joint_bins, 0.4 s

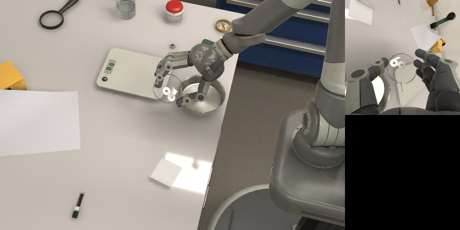R joints 76 15 36 141 -89 -47 86, 490 -100 123, 65 42 -63, 75 -24 62, 66, tips 0 -49 176, 30 40 178, 0 40 178, -30 52 178. Torso joints 734. Camera 303 813 1307, 11 -57 -82, -97 -24 4

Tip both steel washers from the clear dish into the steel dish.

144 121 111 129 100 102 87 86 128 128 128 128 128 128 128 128 128 128 128 128 128
